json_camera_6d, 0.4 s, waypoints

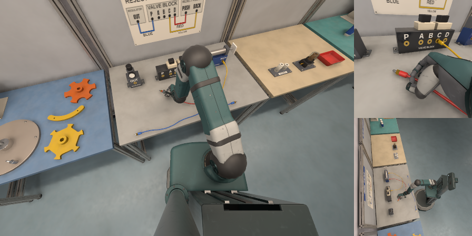R -82 -192 952, -59 18 79, 30 -86 42, 0, tips 17 35 106, 19 50 108, 6 44 69. Base. Head 0 64. Camera 1628, 0 -44 -90
{"arm": {"position": [-0.082, -0.192, 0.952], "rotation": [-0.751, -0.480, -0.453, 0.296, -0.859, 0.419], "gripper": 0.000, "thumb": [0.017, 0.035, 0.106], "index": [0.019, 0.050, 0.108], "middle": [0.006, 0.044, 0.069]}, "base": [0.000, 0.000, 0.000], "head": [0.003, 1.117]}

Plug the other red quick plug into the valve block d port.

{"arm": {"position": [-0.081, -0.193, 0.948], "rotation": [-0.752, -0.480, -0.452, 0.298, -0.859, 0.417], "gripper": 0.000, "thumb": [0.019, 0.052, 0.097], "index": [0.023, 0.033, 0.095], "middle": [0.007, 0.044, 0.064]}, "base": [0.000, 0.000, 0.000], "head": [0.002, 1.116]}
